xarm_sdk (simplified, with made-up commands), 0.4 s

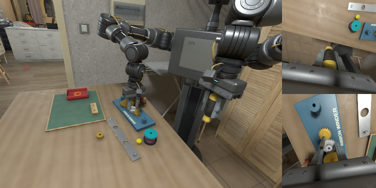R 445 -209 47, 0 -1 -100, 90 -44 0, 38. L 520 146 224, 0 0 -100, -52 -85 0, 29. Base. Camera 958 156 462, -75 -47 -47, -56 82 8
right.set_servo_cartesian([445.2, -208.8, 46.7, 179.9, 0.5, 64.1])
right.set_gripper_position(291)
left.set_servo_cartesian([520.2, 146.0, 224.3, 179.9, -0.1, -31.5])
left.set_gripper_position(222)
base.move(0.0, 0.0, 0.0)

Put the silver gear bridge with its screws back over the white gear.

right.set_servo_cartesian([445.2, -208.9, 86.7, 179.9, 0.5, 64.1])
left.set_servo_cartesian([520.1, 146.1, 224.7, 179.9, -0.1, -31.5])
left.set_gripper_position(4)
